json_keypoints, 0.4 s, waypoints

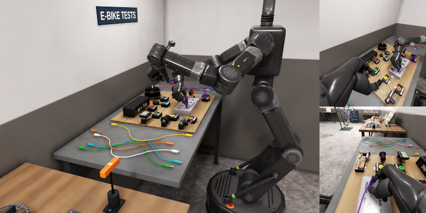R 403 124 903, -54 9 -84, 26 96 -6, 0, tips 13 36 125, 16 58 126, 7 45 62, -10 44 55, -22 42 50. L 439 400 1112, -29 -49 -82, -87 50 1, 10, tips 15 -29 125, 15 -64 126, 6 -44 74, -10 -40 66, -21 -39 60. Base. Camera 21 1519 1421, 35 -87 -35, -93 -36 -2
{"right": {"points": [468.2, 112.5, 1003.5, 400.8, 113.8, 903.8, 405.9, 133.3, 902.6], "thumb": [13.1, 36.2, 124.7], "index": [15.6, 58.0, 126.5], "middle": [6.7, 44.9, 62.5], "ring": [-10.2, 43.6, 55.5], "little": [-21.9, 42.0, 50.3]}, "left": {"points": [473.6, 458.9, 1210.5, 425.9, 407.4, 1112.0, 452.0, 392.4, 1111.9], "thumb": [14.9, -28.9, 124.6], "index": [15.5, -64.3, 125.7], "middle": [6.1, -43.8, 74.4], "ring": [-10.0, -40.1, 66.3], "little": [-21.3, -39.2, 59.7]}, "base": [0.0, 0.0, 0.000]}

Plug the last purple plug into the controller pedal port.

{"right": {"points": [468.1, 112.6, 998.8, 400.8, 113.9, 899.0, 406.0, 133.4, 897.8], "thumb": [17.2, 55.3, 117.7], "index": [19.6, 38.0, 118.5], "ring": [-10.5, 43.0, 55.2], "little": [-22.1, 41.9, 50.1]}, "left": {"points": [473.6, 459.1, 1210.5, 425.9, 407.6, 1111.9, 452.1, 392.5, 1111.8], "index": [14.9, -64.5, 125.8], "middle": [6.1, -43.7, 74.4], "little": [-20.6, -39.3, 59.2]}, "base": [0.1, 0.2, 0.000]}
